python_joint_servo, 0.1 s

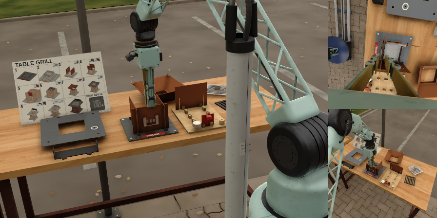R joints -16 40 95 0 45 -74, 813 217 144, 0 -1 -100, 100 0 0, 22. Torso joints 150. Camera -765 568 852, 88 -23 -42, -27 -96 -5
arm.servo_j([-0.272, 0.690, 1.662, -0.006, 0.793, -1.290])
arm.gripper.move(0.022)
torso.move(0.150)

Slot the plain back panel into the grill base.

arm.servo_j([-0.232, 0.680, 1.610, -0.004, 0.860, -1.331])
